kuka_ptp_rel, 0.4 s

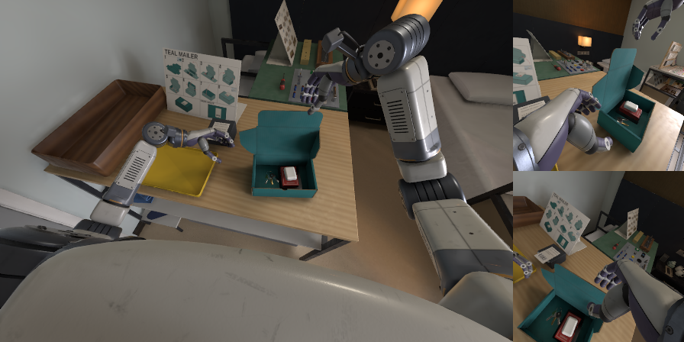R joints 58 20 -33 104 50 -97 40, 571 -47 1226, -10 29 -95, 96 29 -1, 40, tips 15 19 124, 21 74 126, 4 74 126, -13 75 122, -28 77 109. L joints 6 38 -2 103 90 -66 -3, 486 206 1048, -17 -72 -67, -92 36 -16, 61, tips 15 -9 124, 21 -85 125, 4 -85 125, -13 -85 122, -28 -88 109. Torso joints 845. Base. Head 11 57. Camera 118 14 1543, 53 11 -84, 20 -98 0

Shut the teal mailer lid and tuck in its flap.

R: PTP_REL {A1 0.78, A2 -5.40, A3 -8.77, A4 -4.98, A5 -6.82, A6 5.25, A7 10.29}
R: GRIP(42.0)
R: SET_thumb({thumb_x -0.1, thumb_y -2.0, thumb_z 0.0})
R: SET_index({index_x 0.0, index_y 1.0, index_z 0.0})
R: SET_middle({middle_x 0.0, middle_y 1.0, middle_z 0.0})
R: SET_ring({ring_x 0.0, ring_y 0.9, ring_z 0.0})
R: SET_little({little_x 0.1, little_y 1.1, little_z 0.0})
L: PTP_REL {A1 6.61, A2 -4.03, A3 -0.61, A4 -9.51, A5 -0.69, A6 3.75, A7 9.51}
L: GRIP(62.7)
L: SET_thumb({thumb_x -0.1, thumb_y 1.0, thumb_z 0.0})
L: SET_ring({ring_x 0.0, ring_y -1.2, ring_z 0.0})
L: SET_little({little_x -0.1, little_y -1.0, little_z 0.0})
